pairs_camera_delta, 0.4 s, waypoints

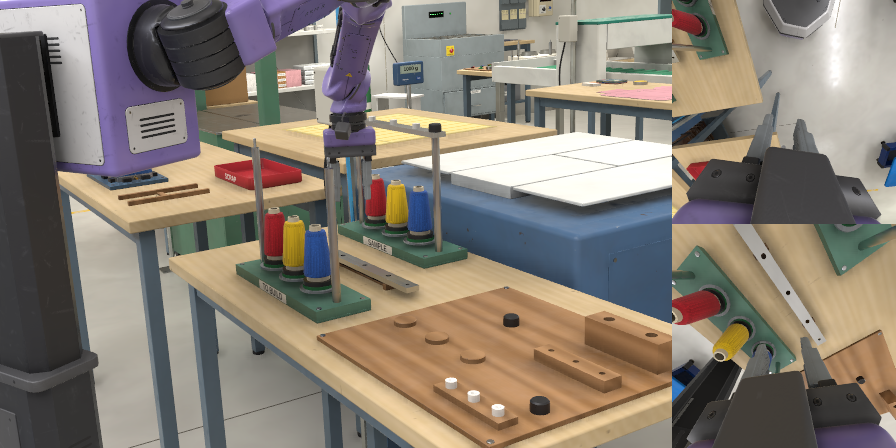R 31 -58 1667, 6 97 24, 100 -7 4, 46. L -462 -243 1755, 6 97 25, -99 9 -12, 32. Base. Camera 534, -6 -97 -25

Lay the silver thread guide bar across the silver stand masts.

R: position x=+28 y=+141 z=+94 rotation rx=-1.1 ry=-25.1 rz=-6.5 | L: position x=+0 y=+0 z=+0 rotation rx=+0.0 ry=+0.1 rz=+0.1 | base forward=+0 left=+0 turn_left=+0.0
